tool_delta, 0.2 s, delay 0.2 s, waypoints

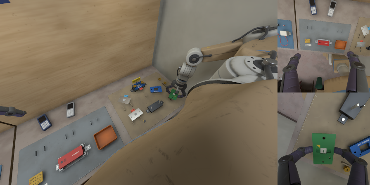R 256 565 380, 0 100 0, -87 0 50, 49, tips 0 -34 135, 0 32 135. L -377 233 49, 0 100 0, 74 0 67, 126, tips 0 75 146, 0 -74 147. Base. Head -42 54. Camera 606, 0 82 58, 100 0 0

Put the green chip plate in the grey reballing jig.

R577548494500498530485t500505499i500493498 L500500500500500500500 B500500501 E501500
